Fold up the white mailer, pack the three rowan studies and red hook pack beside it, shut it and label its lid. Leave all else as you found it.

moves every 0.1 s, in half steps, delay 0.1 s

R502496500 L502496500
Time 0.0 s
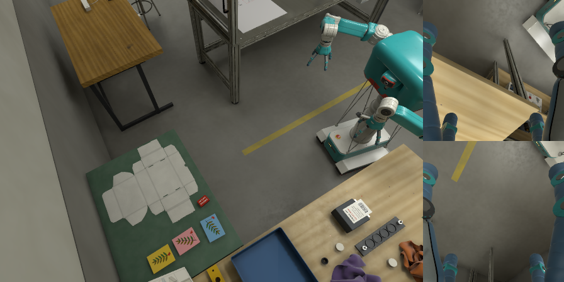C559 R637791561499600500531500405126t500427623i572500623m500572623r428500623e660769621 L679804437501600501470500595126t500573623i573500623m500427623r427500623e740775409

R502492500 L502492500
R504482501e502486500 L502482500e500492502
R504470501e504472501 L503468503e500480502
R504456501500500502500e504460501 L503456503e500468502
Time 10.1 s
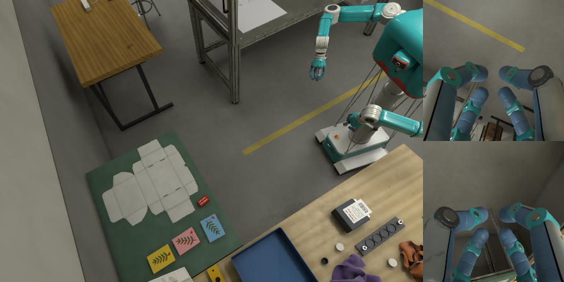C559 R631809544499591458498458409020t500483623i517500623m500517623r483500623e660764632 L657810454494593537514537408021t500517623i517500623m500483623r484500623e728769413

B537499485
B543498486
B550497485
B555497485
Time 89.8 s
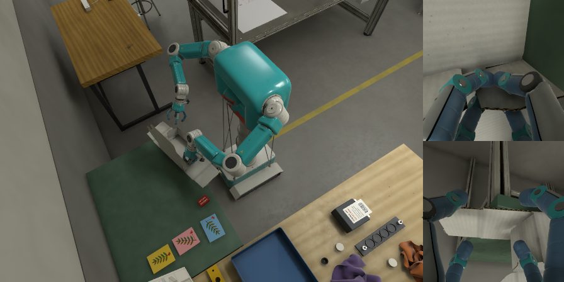C559 R405835494474588461523466409070t500458623i542500623m500541623r458500623e413775585 L436839418474594476501476403004t500508623i507500623m500491623r492500622e501777382

R442508445505468481500 Lt500494497i495502497m500504498r508502496
R471508450503478488500 Li494502497m500505498r508502496
R498504456 Lt500493496i493502496r509502495
R514502466500498498500 Lt500492496i493502497m500506498r510502495
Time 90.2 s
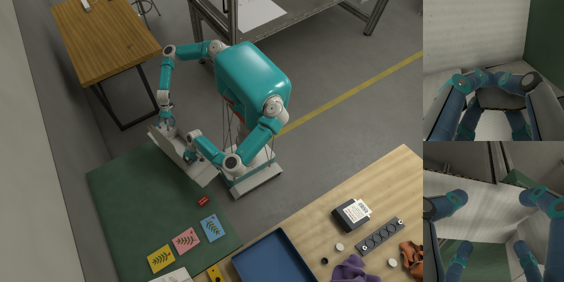C559 R395837483493592461537466414070t500458623i542500623m500541623r458500623e409775573 L435840418474594476501476403004t500508623i507500623m500491623r492500622e501777383

R518500478 Li493502497r510502495
R518498484 Li492502497m500506497r510502495
R518498484 Li492502497r510502495
R513498489 Li493502497m500505498r509502495
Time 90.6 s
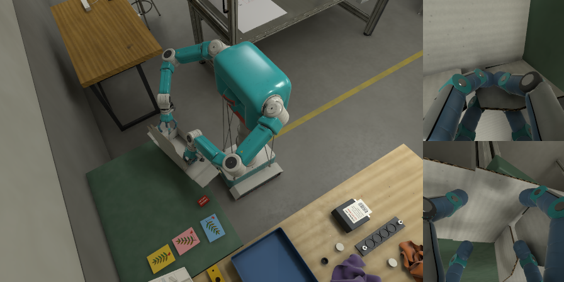C559 R398838478494592461537465414070t500458623i542500623m500541623r458500623e409776569 L435839418474594476501476403004t500508623i507500623m500491623r492500622e501777383

Lt500493496i494502497r509502495
R492498508 Lt500494497i494502497m500504498r508502496
R481498520500502502500 Li495502497r507502496
R470492540490512506500 Li495502497r507502496
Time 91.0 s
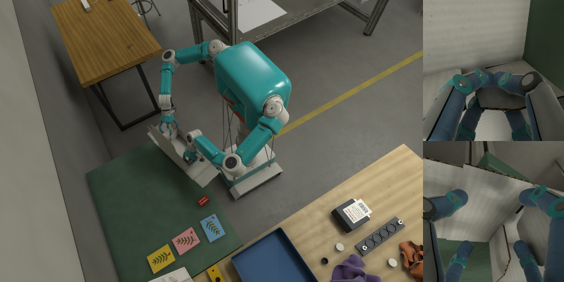C559 R398838478493592461537466414070t500458623i542500623m500541623r458500623e409776570 L435840418474594476501476403004t500508623i507500623m500491623r492500622e501777383

R461484558479526511500 Li495502497r508502496
R455478575469538519500 Lt500493496i493502497m500506498r509502495
R454478586463544526500 Lt500492495i492502496m500507497r511502494
R457492584463536534500 Li491502496r511502494
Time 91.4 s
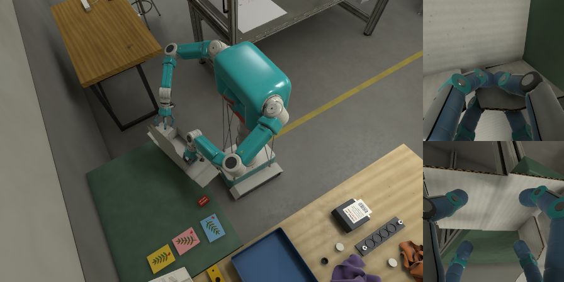C559 R389834491474582449522453414070t500458623i542500623m500541623r458500623e416776591 L435840418474594476501476403004t500508622i507500623m500491623r492500622e501777383

R458512578467526543500 Lt500491496i491502496r511502494
R471518561476516537500 Lt500491495i490502495m500509496r512502493
R489508528 Lt500490495i489502495r513502493
R497500505497502505500 Li490502495r512502493
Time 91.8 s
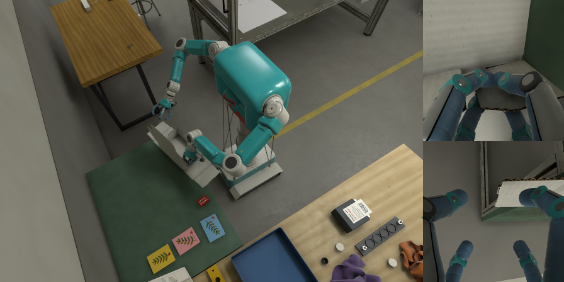C559 R381836506446560440522441422070t500458623i542500623m500541623r458500623e428784605 L435840418474594476501476403004t500508622i507500623m500491623r492500622e501777383

Lt500491495i491502496m499507497r511502494
Li492502496r511502494
R501514502497502503500 Lt500492496i493502497m499505498r510502495
R503540503491504512500 Lt500493496i494502497r509502495
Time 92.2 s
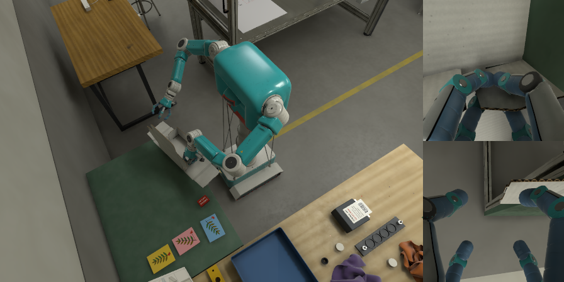C559 R381836506445558440522441422070t500458623i542500623m500541623r458500623e429786605 L435840418474594476501476403004t500508622i507500623m500491623r492500622e501777383

R501550502488504516500 Li494502497r509502495
R497542497490504514500 Lt500493497i494502497m500504498r509502496
R489524487494502509500 Li494502497r508502496
R481510477 Li494502497r509502496
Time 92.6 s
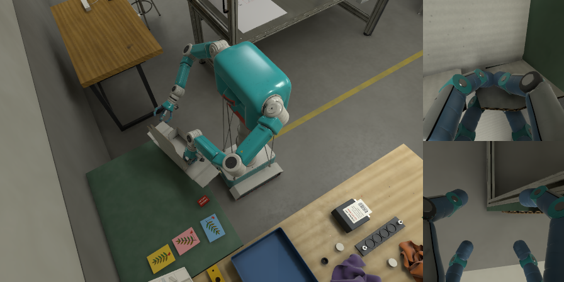C559 R380845505438548438526438426070t500458623i542500623m500541623r458500623e437800603 L436840418474594476501476403004t500508623i507500623m500491623r492500622e501777383

R477494476 Li494502497r508502495
R482482481 Lt500494497i495502498r507502496
R490474489 Lt500495498i495501498m500503499r506502497
R497468497497500497500 Li496501498r506501497
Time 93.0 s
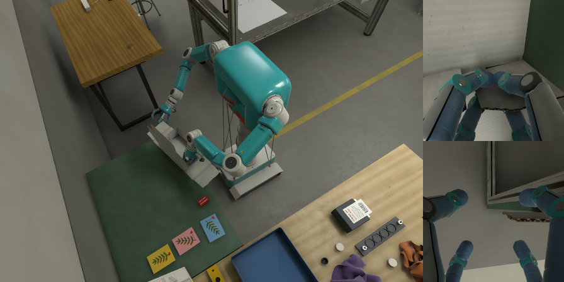C559 R376843501438547437526437427070t500458623i542500623m500541623r458500623e433799600 L436840418474594476501476403004t500508623i507500623m500491623r492500622e501777383

R498464501495500495500e485470509 Li496501498r506501498
R498460500494500492500e483466510 Lt500496498i496501498r505501498
R499454496493498486500e475454508 Li496501499r505501498
R501446488496496476500 Lt500497498i497501499m500502499r504501498
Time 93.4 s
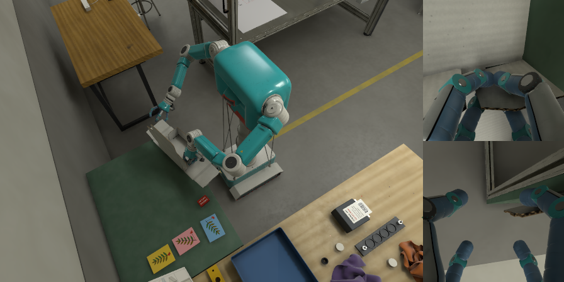C559 R376836500440548435523433429070t500458623i542500623m500541623r458500623e430791602 L436840418474594476501476403004t500509623i507500623m500491623r492500622e501777383

R504444483498494467500 Li497501499r503501498
R507448479499494461500i499500500 Li497501498r503501498
R508454475502494457500 Lt500495498i495501497m500503499r505501498
R509462473507496456500 Lt500492496i492501495m500506497r508501496
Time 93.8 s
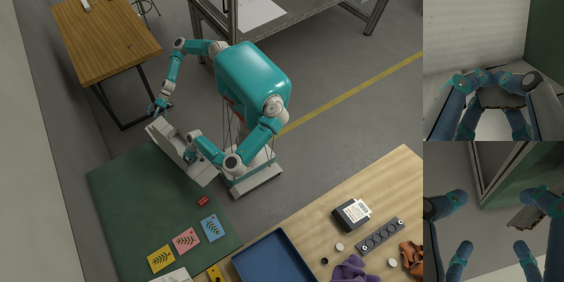C559 R377825497457560433508428431070t500458623i542500623m500541623r458500623e419772599 L436840418474594476502476403005t500509623i508500623m500491623r492500622e501777383

R507472479505496464500 Lt500491495i489501494m500508496r510501495
R505484489502498482500 Li489501495m500509496r510502495
Lt500491495i490501495r509502495
Lt500490495i489502494r510502494
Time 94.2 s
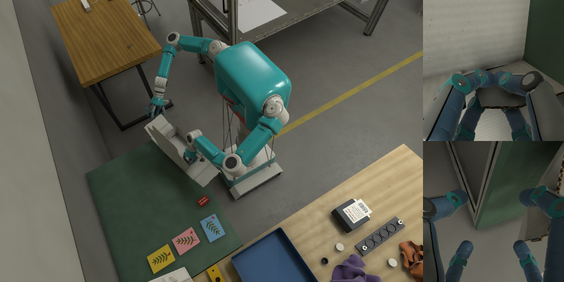C559 R379821493471569434496430429070t500458623i542500623m500541623r458500623e415765595 L436840418474594476502476403005t500509623i507500623m500491623r493500622e501777383

Li489502494r510502494
R503494495502500490500 Li490502494r510502495
R511482482506498477500 L501508502i490502495r509502495
R513472472510496469500i500500499 Li490502495m500508496r509502495
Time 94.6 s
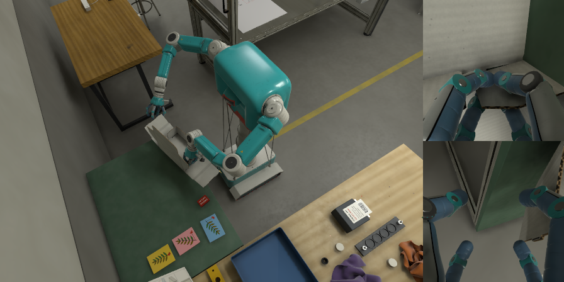C559 R380820492475572435493431428070t500458623i542500623m500541623r458500623e414763593 L436840418474594476502476403005t500509623i507500623m500491623r493500622e501777382

R516470469510494467500 L500506502t500491495i491502495r509502495
R517476471510492469500 L500504502i491502495m500507497r508502495
R517486473508490477500 L500500502500500500500i492502496r508502496
R516492475509488482500i501500500 L498498501t500492496i492502496m500506498r508502496
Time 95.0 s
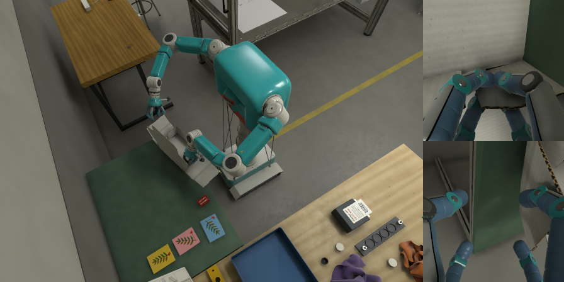C559 R383815486495579439482440422070t500458623i541500622m500541623r458500623e410761585 L436840418474594477502476403005t500509623i507500623m500491623r492500622e501777382

R516492477508488483500 L498494500500500502500i492502496r508502496
R519490474511486482500i501500501 L498494500i492502496r508502496
R523490466513482479500 Li492502496m500505498r508502496
R528494462512480478500i501500501 Lt500493496i493502496m500504498r507502496
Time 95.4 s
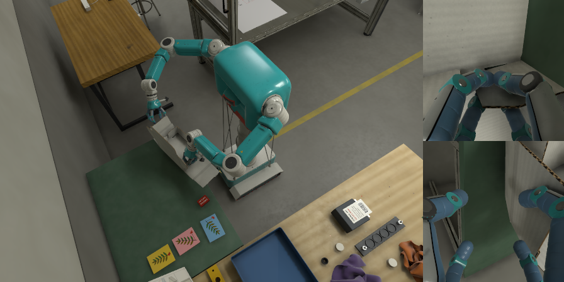C559 R387814481513583446483448416070t500458623i541500623m500541623r458500623e407762574 L435839418474594476502476403005t500509623i508500623m500491623r492500622e501777382

R530500462509480480500 Lt500494497i494502497m500503498r506502496
R529504464507482481500i501500500e494508441 Li495502497r505502497
R529506464506484483500 Lt500495497i495502497r505502497
R529510464505486487500i502500500 Lt500494497i494502497r506502497
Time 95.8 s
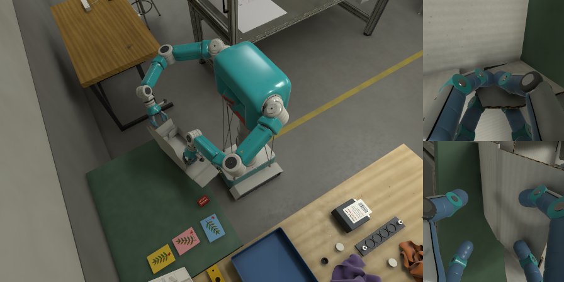C559 R394815472533583455488456411070t500458623i541500623m500541623r458500623e406764561 L435839418474594477502476403005t500509623i508500623m500491623r492500622e501777382

R529516466504490491500 Lt500493496i493502496m500505498r507502496
R528522472503494495500 Lt500492496i491502496m500506497r509502495
R524530479 Li491502495m500507497r509502495
R515528487 Li491502495r509502495
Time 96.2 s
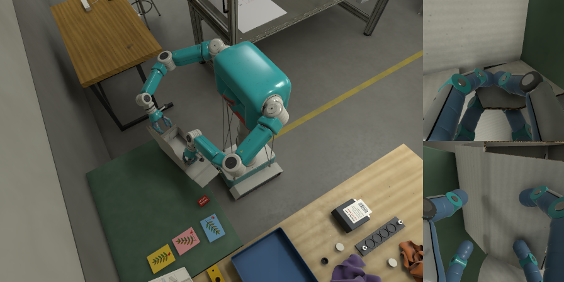C559 R400819466541582460492459409068t500458623i542500623m500539623r458500623e406768553 L435839418474594476502476403005t500509623i508500623m500491623r492500622e501777382

R507516496i499500500m500503501 Li491502496r509502495
R504506501500500500500i499500500 Li492502496m500506498r509502495
Li492502496r509502495
Li492502496m500505498r508502496
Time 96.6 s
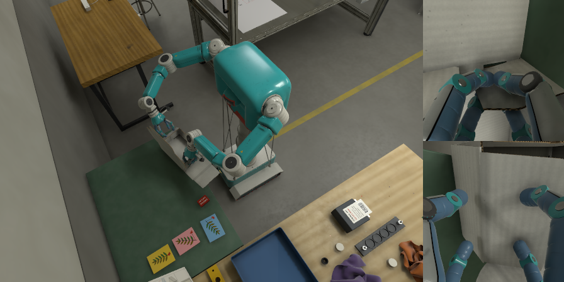C559 R401822464541581459492459409070t500458623i542500623m500542623r458500623e407770553 L435839418474594476502476403005t500509623i508500623m500491623r492500622e501777382

R502500499 Lt500493497i493502497m500504498r507502496
R510514492505504503500 Li494502497r507502496
R520532486508508508500 Lt500494497i494502497r506502497
R520532486515506514500m500501500 Lt500495497i495501497m500503498r505502497
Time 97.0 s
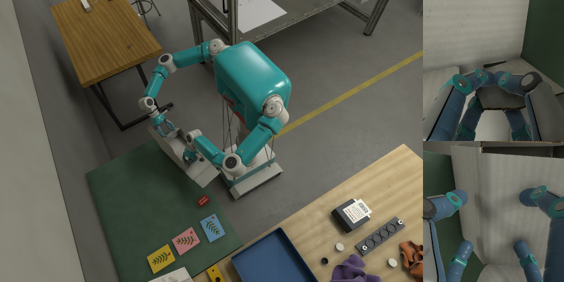C559 R402824463539583460491461409070t500458623i542500623m500542623r458500623e407770551 L435839418474594476502476403005t500509623i508500624m500491623r492500622e501777382

R515522491522502520500 Lt500496498i496501498m500502499r503501498
R510512492523500522500e497468460 Lt500497498i496501498r503501498
R510510494525500523500 Lt500495498i495501498m500503499r504501498
R507510498525500523500m500499500 Lt500494497i494501497m500505498r506501497
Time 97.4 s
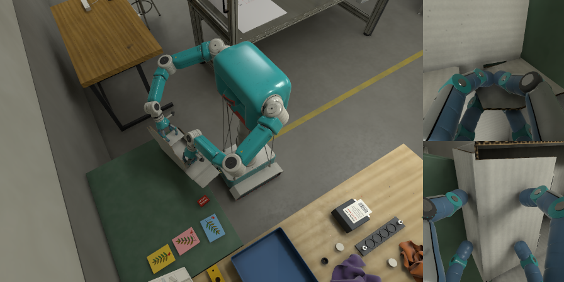C559 R404829461526593473493474404071t500458623i542500623m500543623r458500623e407765544 L435839418474594476502476403006t500509623i508500623m500490623r491500622e501777382

R505512497525500523500 Li493501497r507501497
R505512497525500523500 Li493501497r506501497
R505510497523500522500m500498500 Li494501497m500504498r506501497
R502506499515498516500 Lt500495497i495501497r505501497
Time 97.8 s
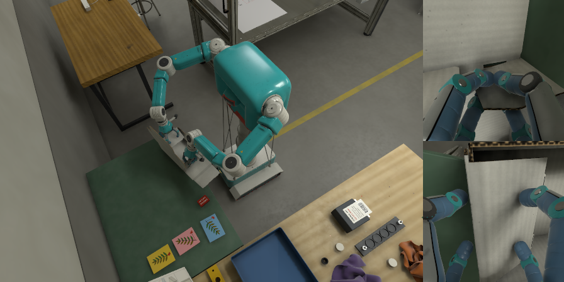C559 R405832461509599490496491400071t500458623i542500623m500543623r458500623e408761535 L435839418474594476502476403005t500509623i508500624m500491623r492500622e501777382

Lt500496498i496501498m500503499r504501498
R499500504502500500500 L500498502i496501498r504501498
Rm500498500 Lt500495497i495501497r505501497
Li494501497m500504498r506501497
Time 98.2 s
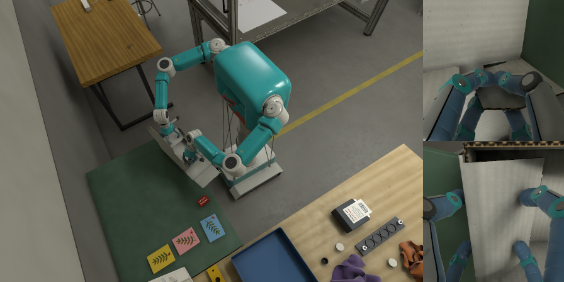C559 R405832461505600495497495400071t500458623i542500623m500543623r458500623e409761533 L435839418474594477502476403005t500509623i508500624m500490623r492500623e501777382

R500500500t500505500i495500500m500495500r505500500 Li494501497r505501497
R499504496503500503500 Lt500494497i493501497m500505498r507502496
R498506493t500505500i495500500m500495500r505500500 Lt500492496i492502496m500506497r508502495
R497506495503500503500t500499500i495500500m500495500r505500500 Li491502495m500507497r509502495
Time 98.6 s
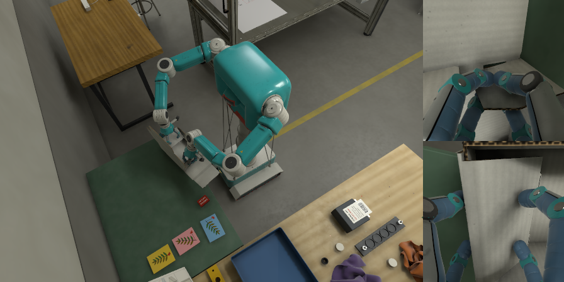C559 R405833460504600496497496400065t500461623i539500623m500540623r461500623e409761532 L435839418474594477502476403005t500509623i508500623m500491623r492500622e501777382

R498506500503500503500i495500500m500495500r499500500 Li491502495r509502495
R500506502505500505500t500499500i495500500r499500500 Li491502496r509502495
R499506504i500500499m500495500 Li492502496m500506497r508502495
R499506504503500503500t500502500i497500500m500498500r503500500 Li492502496r508502495
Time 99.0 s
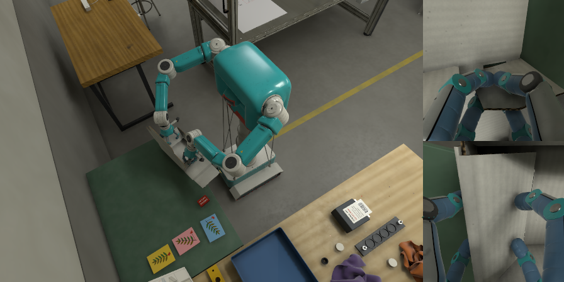C559 R404835460501600499498499400062t500460623i535500623m500536623r461500623e410761530 L435839418474594477502476403005t500509623i508500623m500491623r492500622e501777382

R497508505505500503500t500507499i491500498m500492499r510500499 Li493502496m500505498r508502496
R499506504505500503500r510500498 Li493502496r508502496
R499506504503500505500 Li493502496r508502496
R499504504503500505500t500503499i494500498m500494498r507500498 Lt500493497i493502497r508502496
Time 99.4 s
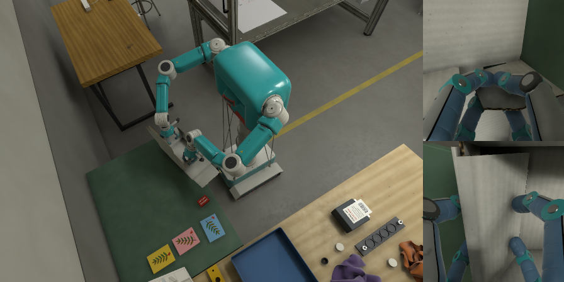C559 R403836461499600502497502400053t500465623i531500622m500532623r466500623e410762529 L435839418474594477502476403004t500508623i508500623m500491623r492500622e501777382

R499504504t500503499i494500498m500494498r507500498 Li493502497m500504498r508502496
R497506503t500503499i493500498m500494498r507500498 Lt500494497i493502497r508502496
R497506503502498500500t500504499i493500498m500493498r507500498 Lt500495497i494502497r506502496
R499506504t500504499i493500498m500493498r507500498 Lt500496498i495501498m500503499r505501498
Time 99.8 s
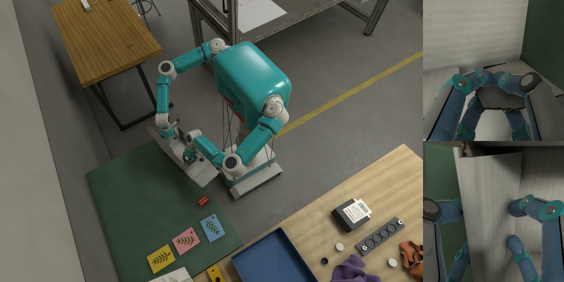C559 R403838462497600503497503400045t500469622i526500621m500527621r472500621e411762528 L435839418474594477502476403005t500508623i508500624m500491623r492500622e501777382

R499506504501500502500t500504499i493500498m500494498r507500499 Li496501498m500502499r504501498
R499506506t500509498i487500496m500488497r513500497 Lt500496498i496501498r504501498
R497506505501500502500t500509498i487500496m500488496r513500496 Li496501498r504501498
R496508507t500509498i486500496m500487496r514500496 Lt500497498i496501498r504501498
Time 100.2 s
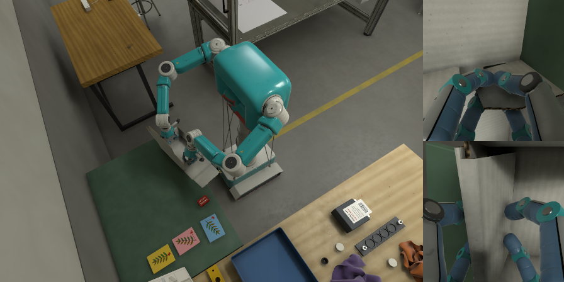C559 R402839462496600504498504400036t500474621i523500620m500524620r475500621e411763528 L435839418473594477502476403005t500509623i508500624m500490623r491500623e501777382

R496512507503500503500i485500495m500486495r515500495 Li496501498r503501498
Rt500508497i484500494m500485494r516500494 Li496501498r504501498
R496512507502500500500t500509496i482500493m500484493r517500493 Lt500495498i495501497m500503499r505501497
R496512507500500498500t500510496i481500492m500483493r518500492 Lt500494497i493501496m500505498r508501496
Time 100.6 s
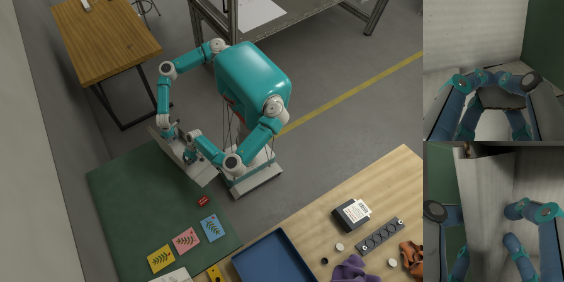C559 R402839462495600504498504400035t500475621i523500620m500523620r476500621e411763528 L435839418473593477502476403005t500509623i508500624m500491623r491500623e501777382

R496512507499500498500t500511495i480500491m500481492r519500491 Lt500493497i492501496m500506497r508501496
R496510507499500498500t500512495i479500490m500480491r520500491 Li492501497r508501496
R496510507499500498500i478500489m500479490r521500490 Lt500494497i493501497m500505498r507501496
R496510507499500496500t500513495i477500489m500478490r522500490 Li494501497m500504499r506501497
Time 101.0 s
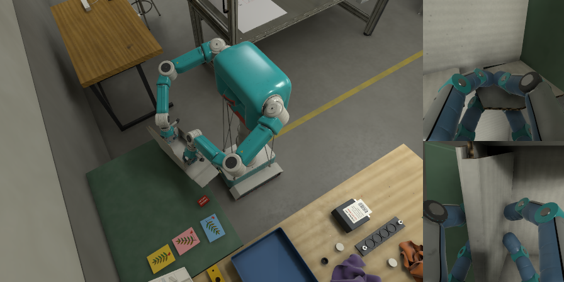C559 R402839462498600502498501400033t500476620i522500621m500523620r477500620e410763530 L435839418473594477502476403004t500508623i508500624m500491623r492500622e501777382

R497510505499500496500t500513494i476500488m500478489r522500489 Lt500496498i495501497m500503499r505501497
Rt500513494i477500487m500478488r522500489 Li496501498m500502499r504501498
R501508504500500500500i479500487m500480488r522500488 Lt500497498i496501498r503501498
Rt500510495i483500490m500484491 Li497501499r503501499
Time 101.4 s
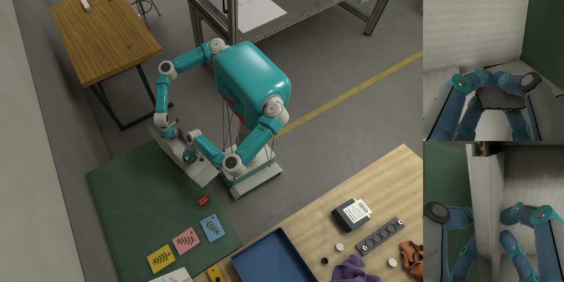C559 R401840463500600500498500400013t500484617i511500616m500511616r485500617e410764531 L435839418474594477502476403005t500509623i508500624m500490623r491500622e501777382

Rt500512495i481500489m500482490r522500488 Li496501498r503501498
Lt500495497i494501497m500504498r505501497
R502504500t500508497i486500493m500487494r518500492 Lt500494497i493501496m500505497r507501496
R502510500t500505498i489500495m500490496r514500494 Li492501496m500506497r508501496
